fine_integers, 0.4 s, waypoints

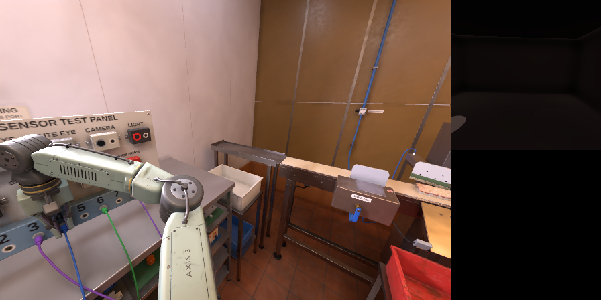R 743 277 993, 14 8 -99, 49 -87 0, 15. Base. Head -22 19. Camera 242 -36 1353, 87 -36 -33, -38 -92 0
74311,27669,99317,-29912,-7829,-2485,1462,0,0,0,-3914,3379

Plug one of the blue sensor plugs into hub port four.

74312,27651,99316,-29945,-7846,-2441,2862,0,0,0,-3914,3379
